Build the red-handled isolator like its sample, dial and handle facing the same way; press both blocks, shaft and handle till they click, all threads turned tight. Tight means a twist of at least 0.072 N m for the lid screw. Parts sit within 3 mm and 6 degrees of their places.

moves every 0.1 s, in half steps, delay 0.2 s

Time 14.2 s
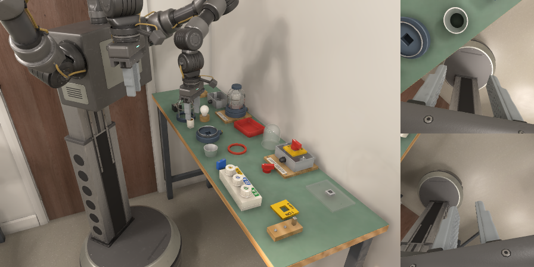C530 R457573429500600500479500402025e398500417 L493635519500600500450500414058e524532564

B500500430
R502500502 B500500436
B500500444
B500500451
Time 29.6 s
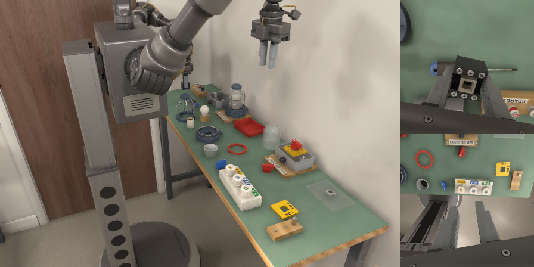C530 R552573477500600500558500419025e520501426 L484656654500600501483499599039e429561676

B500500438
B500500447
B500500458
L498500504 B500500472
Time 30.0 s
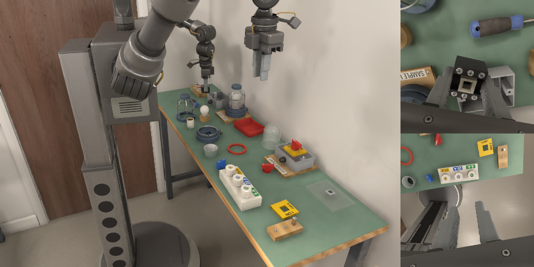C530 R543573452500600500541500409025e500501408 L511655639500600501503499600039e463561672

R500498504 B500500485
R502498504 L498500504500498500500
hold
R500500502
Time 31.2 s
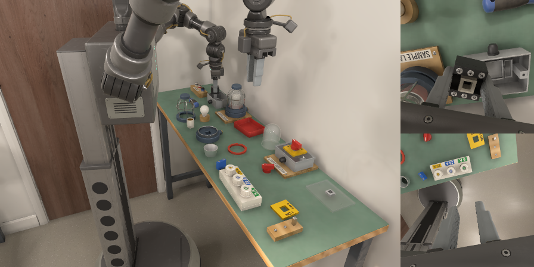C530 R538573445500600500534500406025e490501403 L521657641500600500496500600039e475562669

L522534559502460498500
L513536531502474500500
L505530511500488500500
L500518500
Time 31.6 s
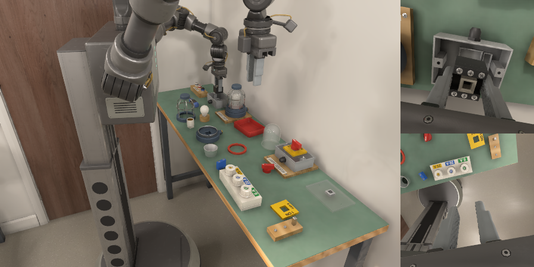C530 R538573445500600500534500406025e490501403 L527662655500600500465500594039e474566669

hold
hold
hold
hold
hold
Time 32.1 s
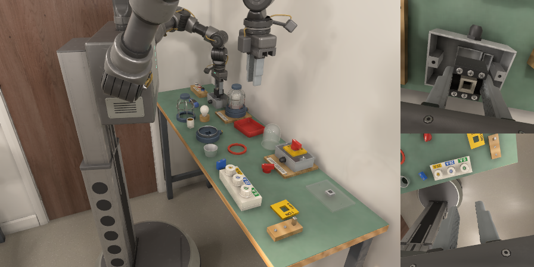C530 R538573445500600500534500406025e490501403 L527666656500600500463500593039e475568669

hold
L500502500
L500506500502500500500
L500508502
L500508502
L500508500
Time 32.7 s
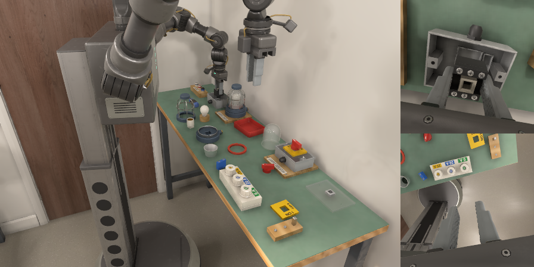C530 R538573445500600500534500406025e490501403 L527667656500600500463500593039e475568669

L500508500
L500510500
L500510500
L500510500
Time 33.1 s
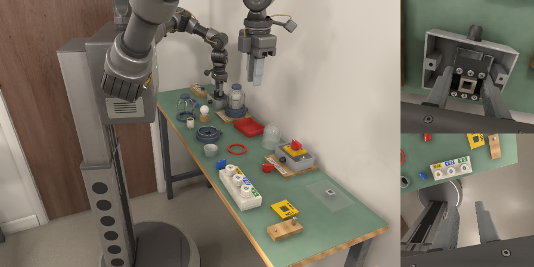C530 R538573445500600500534500406025e490501403 L527669656500600500463500593039e476569669

L500510500
L500510498
L500510498
L500510500
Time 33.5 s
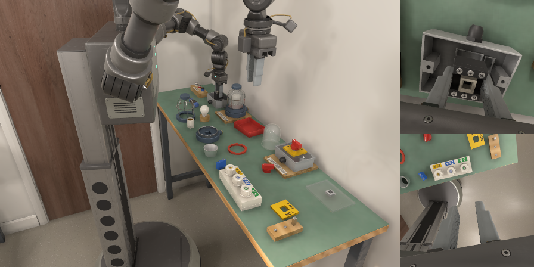C530 R538573445500600500534500406025e490501403 L527671656500600501463499593039e476570668

L500512500
L500510500
L500510500
L500510500
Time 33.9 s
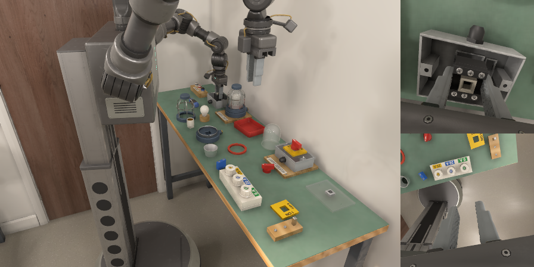C530 R538573445500600500534500406025e490501403 L527674656500600501463499593039e477571668

L498512500
L498510500
L500510500e500514500
L500510498e500516500
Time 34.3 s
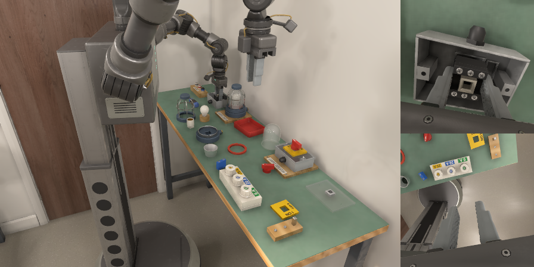C530 R538573445500600500534500406025e490501403 L527676656500600501463499593039e478572668

L498512500e500514500
L500510500e500510500
L500512500
L500512500
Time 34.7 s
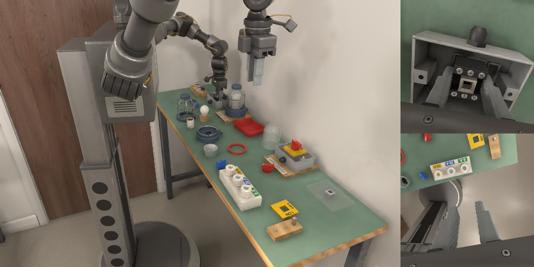C530 R538573445500600500534500406025e490500402 L527678656500600500463499593039e478574668

L500516500
L500522500
L500526500
L502502502
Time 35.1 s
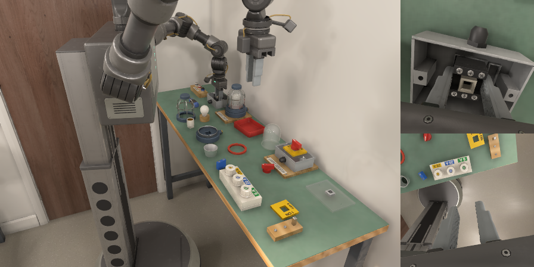C530 R537573444500600500534500406025e490501403 L527678656500600501463499593039e478575668

hold
L502502502
hold
hold
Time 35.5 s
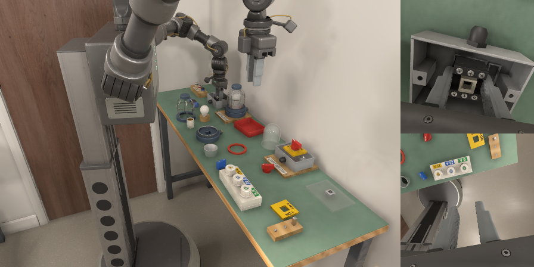C530 R538573445500600500534500406025e490501403 L527679656500600500463500593039e478576668

hold
hold
L494502497
L490502495
L486502495
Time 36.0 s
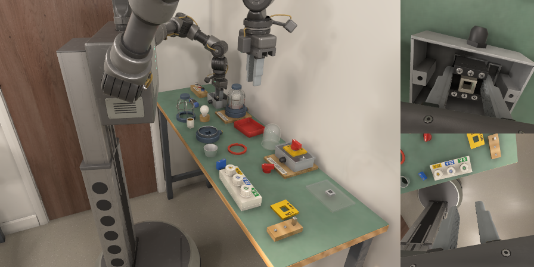C530 R538573445500600500534500406025e490501403 L527679656500600500463500593039e478575668

L484500494
L484500494
L486500497
L492500497
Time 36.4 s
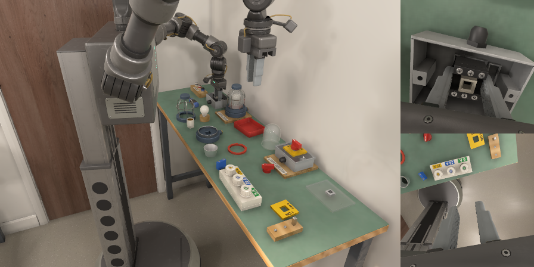C530 R538573445500600500534500406025e490501403 L525679655500600500463500593039e476576669

hold
hold
hold
L500500500500500502510
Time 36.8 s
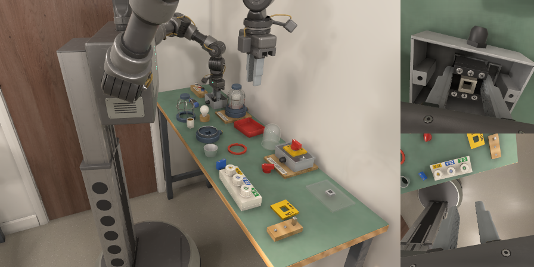C530 R538573445500600500534500406025e490501403 L524679654500600500463500593039e475576669

L500500500500500502509
hold
L500500500500500500500
L500486500
L500462500
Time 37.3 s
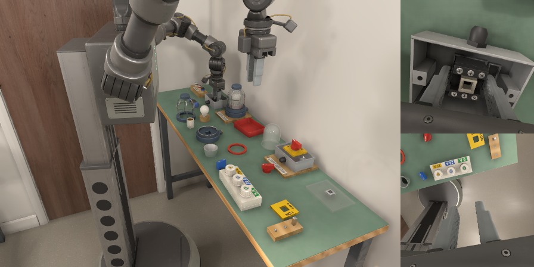C530 R538573445500600500534500406025e490501403 L524679654500600500463500593048e475576669

L500434496500506500500
L499410492500520500500
L500400480500534502500
L500400462500542502500e498456500
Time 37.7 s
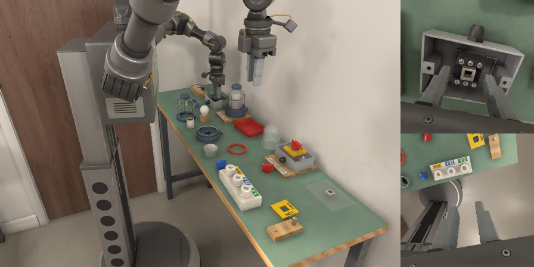C530 R538573445500600500534500406025e490501403 L524669654500600500466500594048e473573670

L500410442500546502500e511444493
L498420419500548500500e524446486
L498434399500550502500e540446478
L498448381500552502500e560444466
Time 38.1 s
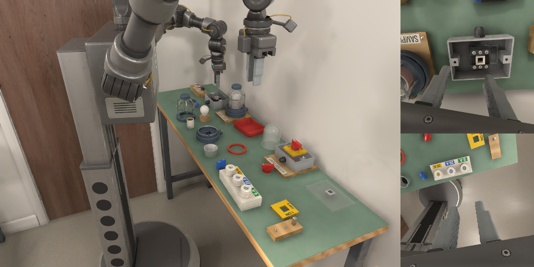C530 R538573445500600500534500406025e490501403 L524650645500600500495500600048e472564670

L497464371500554502500e573452457
L498474365498556502500e582460446
L496484361498558502500e591466435
L496492361498558500500e597470421
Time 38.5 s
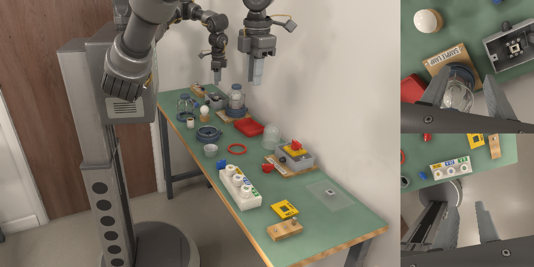C530 R538573445500600500534500406025e490500403 L524639621500600501532499595048e482553664

L496498361498556500500
L496504359498556502500
L496508363500550502500
L496512363498542500500e587492374
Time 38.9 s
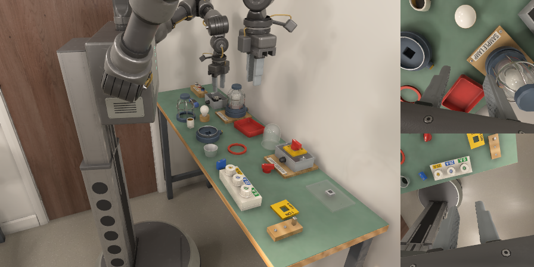C530 R538573445500600500534500406025e490500403 L523638593500600500566500575048e502547648

L496514363498530500500
L496514363498518500500
L498516365498508500500
L496520363
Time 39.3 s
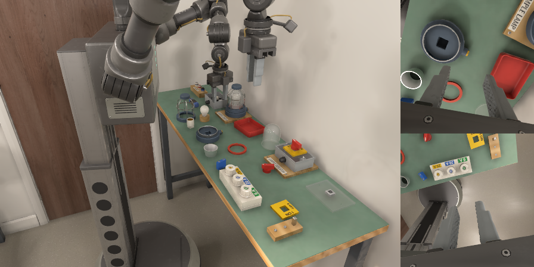C530 R538573445500600500534500406025e490501403 L523640565500600501584500554048e521545623

L498522367
L498524367e522518364
L497528369500500500500
L495534369
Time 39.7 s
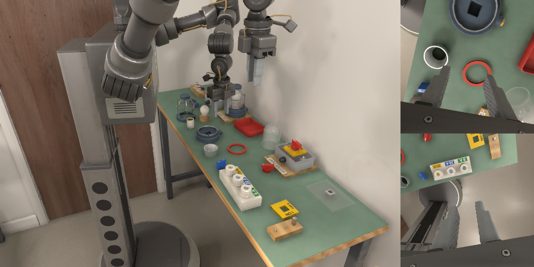C530 R538573445500600500534500406025e490501403 L523645537500600500585500552048e531549595

L497542377
L497550389
L499556407
L500558438
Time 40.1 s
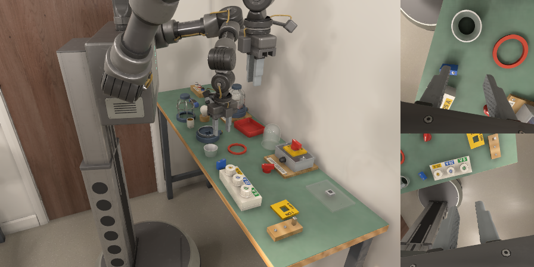C530 R538573445500600500534500406025e490501403 L522652511499600501585500552048e533556567

L501554468
L501544488
L502526498
L502510502
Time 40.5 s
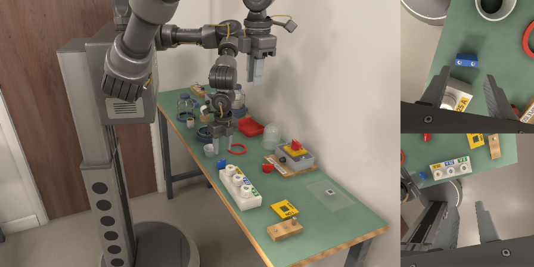C530 R538573445500600500534500406025e490501403 L522664499499600501585500552048e531566553

L500502502
hold
hold
L498510502500494500504
L498522502500486498500
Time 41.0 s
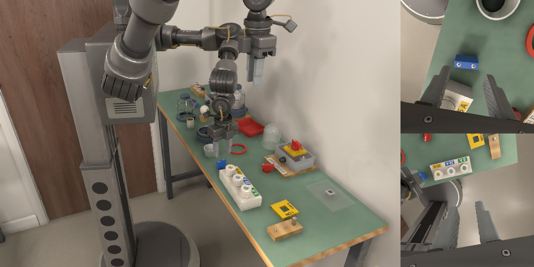C530 R538573445500600500534500406025e490501403 L522666499500600500585500552048e531569552

L496536502500484498500
L496544500498484500500
L498544500
L500538500e498540500
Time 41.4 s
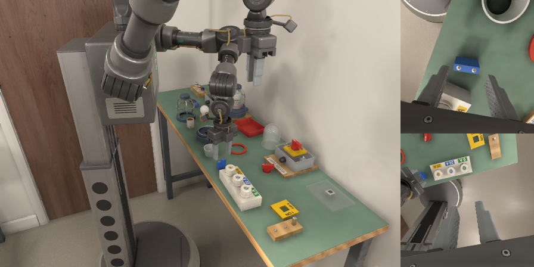C530 R538573445500600500534500406025e490501403 L522670499500600500581500559052e531572552

L500530500e498540504
L500522500e498534502
L500512500e498520500
hold
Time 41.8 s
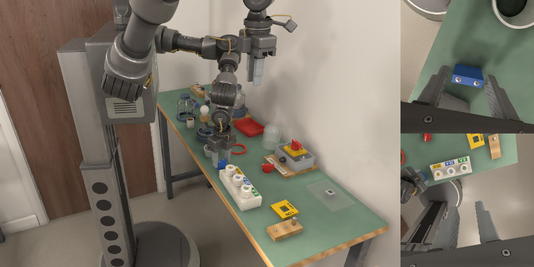C530 R538573445500600500534500406025e490500403 L521678499500600500579500562052e530581552

hold
hold
hold
L500498502500500500460
L500498502500500500460
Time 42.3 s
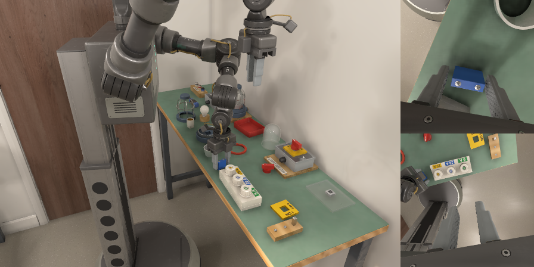C530 R538573445500600500534500406025e490500402 L521680499500600500579500562052e530583552

L500500500500500500460
L500500500500500500460
hold
hold
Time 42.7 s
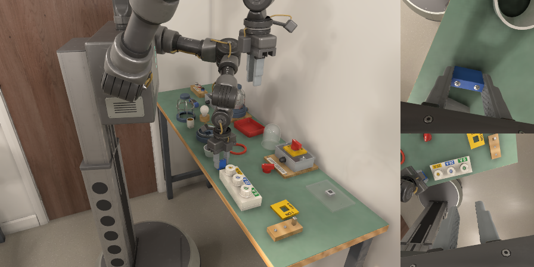C530 R538573445500600500534500406025e490500402 L521680499500600500579500562039e530583553

L500486500
L500462500
L500440504502500500500
L499428508
L499432526
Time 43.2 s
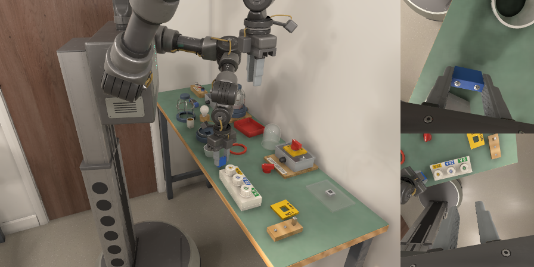C530 R538573445500600500534500406025e490500402 L521675499500600500579500562039e530581553

L499440552500504500500e515448552
L500448582e515430572
L501452607500506500500e513430592
L500456621500506502500e510446616
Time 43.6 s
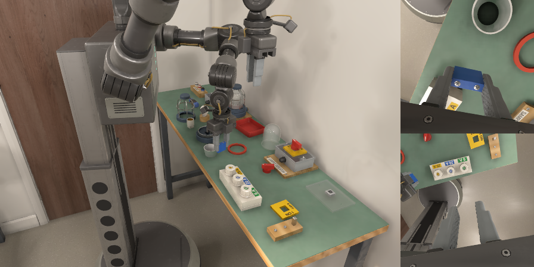C530 R538573444500600500534500406025e490500402 L521661506500600500580500560039e533571559

L499460629500506502500e503456627
L499466631502506502500e495466630
L500468633502506500500e484466633
L500470633502506500500
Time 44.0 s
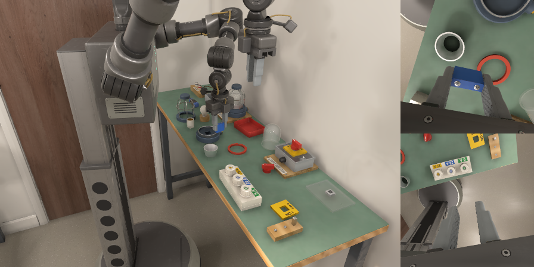C530 R538573445500600500534500406025e490501403 L521652531500600499582500557039e534559581

L498470635502506500500
L498472635500506500500
L498474635500506500500
L500476635502506500500e424476635
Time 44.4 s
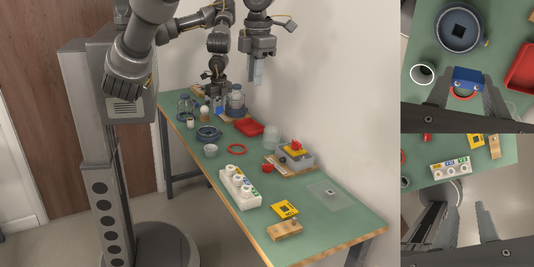C530 R538573445500600500534500406025e490501403 L521646558500600500584500554039e529552609

L500478635502506500500e411464622
L500478633502506500500e402474615
L499480631500506500500e394494608
L500482635500506500500
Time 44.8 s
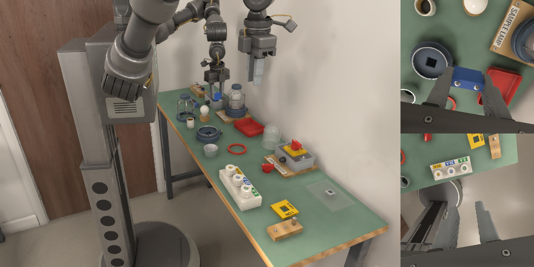C530 R538573445500600500534500406025e490501403 L520641586501600500587500550039e513548637

L500488635502506500500
L500494635502506500500
L500498635502506500500
L500504635502506500500e411528549
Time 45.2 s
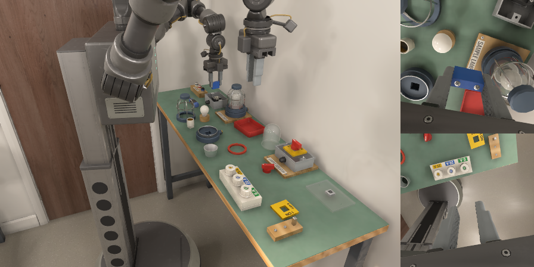C530 R538573445500600500534500406025e490501403 L520638613500600500589500546039e490549658

L500514633502506500500e424526536
L501528627502506500500
L502542619
L502556599504504498500
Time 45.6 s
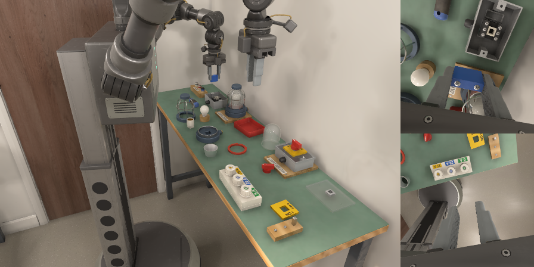C530 R538573445500600500534500406025e490501403 L519640640500600499591501542039e471555669

L504570577502506498500
L502578555
L503576532502504500500
L503564514
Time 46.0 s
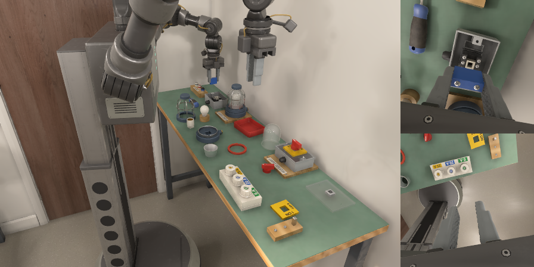C530 R538573445500600500534500406025e490501403 L519652659500600499592501539039e464562672

L504548504502502498500e512524497
L502528500
hold
hold
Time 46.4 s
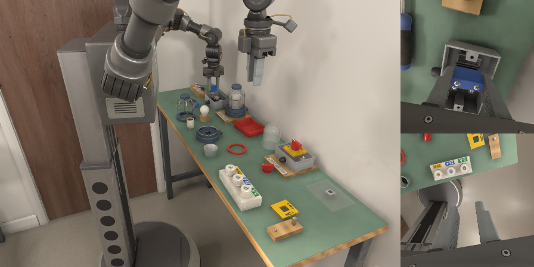C530 R538573445500600500534500406025e490501403 L519665662500600500593500538039e466567672

hold
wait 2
L502502500
L504506500
L504508500
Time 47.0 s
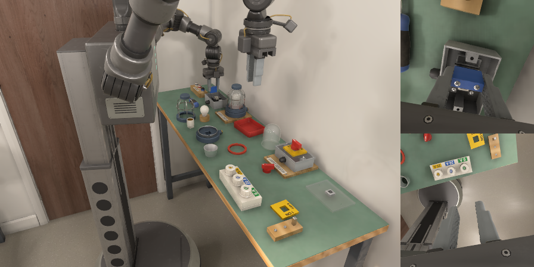C530 R538573445500600500534500406025e490501403 L519665662500600500593500538039e466568672

L504508498
L502510498500502502500
L500512500
L498512500500500500500e500514500
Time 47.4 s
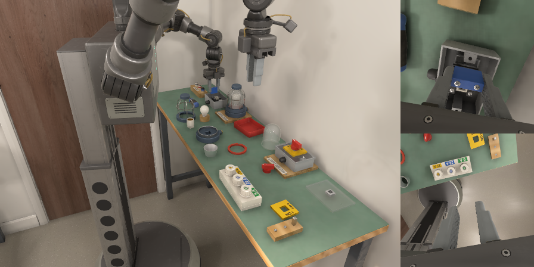C530 R538573445500600500534500406025e490501403 L520667662500600500593500538039e467569672

L500512500e498516500
L498512500
L500510500
L500512500
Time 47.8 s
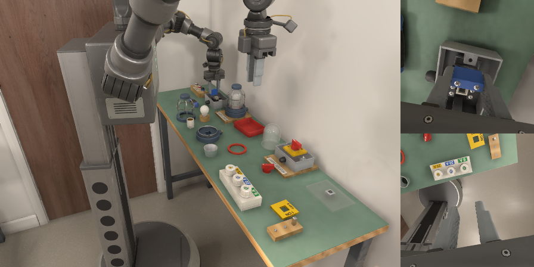C530 R538573445500600500534500406025e490501403 L520669662500600500593500537039e468571672

L500512500
L500512500
L500510500
L500510500
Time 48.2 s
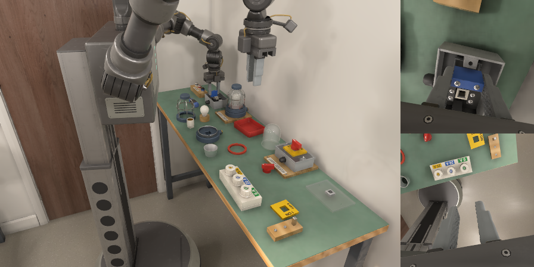C530 R538573445500600500534500406025e490501403 L520672662500600500593500537039e469572671

L500512500
L500512500
L500512500
L498512500
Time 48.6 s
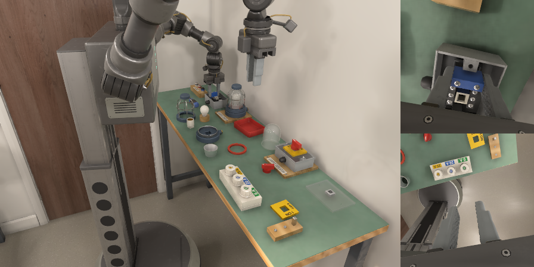C530 R538573445500600500534500406025e490500403 L520674662500600500593500537039e469573671

L498512500
L500510500
L500510500
L500512500
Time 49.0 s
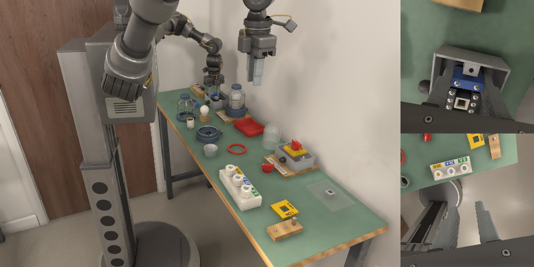C530 R538573445500600500534500406025e490500403 L520677662500600500593500537039e470574671

L500512500
L500514500
L500518500
L500522500
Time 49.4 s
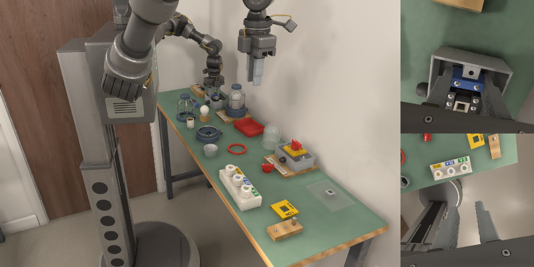C530 R538573445500600500534500406025e490500403 L520678662500600500593500537039e471574671

L500528500
L500532500
L502504502
hold
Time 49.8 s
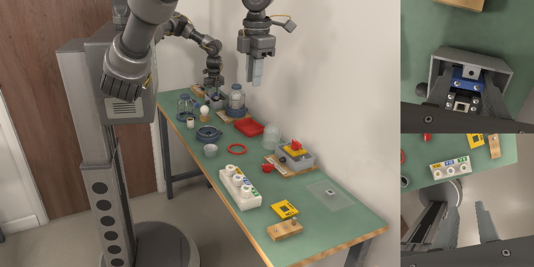C530 R537573444500600500534500406025e490500403 L520679662500600501593500537039e471575670

hold
hold
L498504500
hold
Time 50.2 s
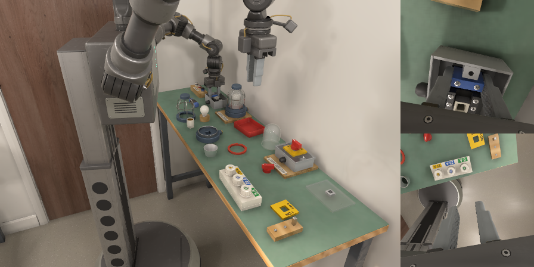C530 R538573445500600500534500406025e490501403 L521679662500600500593500537039e471575671

L502500500500500500500
hold
hold
hold
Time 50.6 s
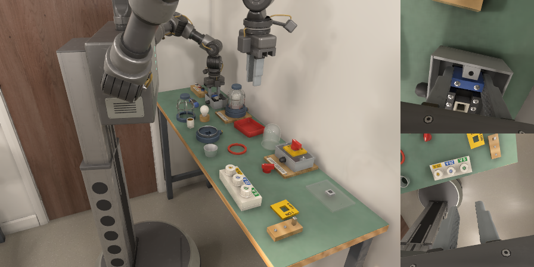C530 R538573445500600500534500406025e490501403 L520679662500600500593500537039e471575671

L500500500500500500510
L500500500500500500509
hold
hold
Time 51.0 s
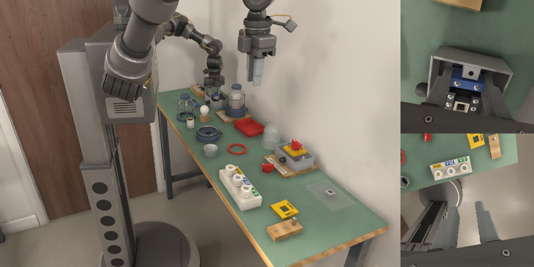C530 R538573445500600500534500406025e490500403 L521679662500600500593500537047e471575671

hold
L498486500
L496462500
L499436494500504500500
L500420482500508500500
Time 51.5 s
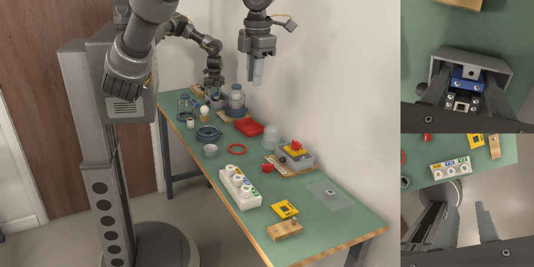C530 R538573445500600500534500406025e490500403 L520678662500600500593500537048e470574671

L501406466500516502500
L503398448500522502500
L507392434500524500500e511456493
L507390428500526500500e522434486
